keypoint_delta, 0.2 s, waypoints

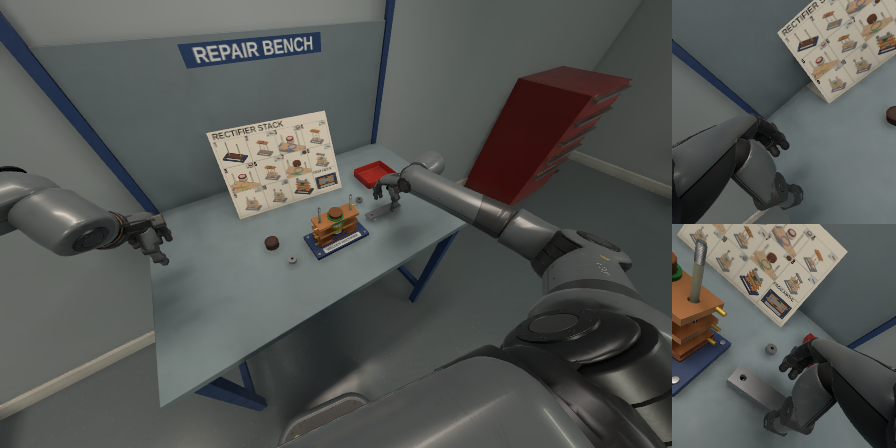R 176 531 607, 0 100 1, -52 -1 85, 60, tips 17 8 124, 27 85 125, 6 84 125, -13 40 67. L -404 421 315, 0 100 1, 46 1 -89, 53, tips 17 -11 123, 27 -81 125, 6 -81 124, -13 -40 66. Base. Head -20 47. Camera 593, 0 73 68, 100 0 0

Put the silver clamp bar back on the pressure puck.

R499521502495500504504501491t500503500i500498500m500494500r500500499 L500500500t500500500i500499500m500499500r500500500 B500500500 E501500
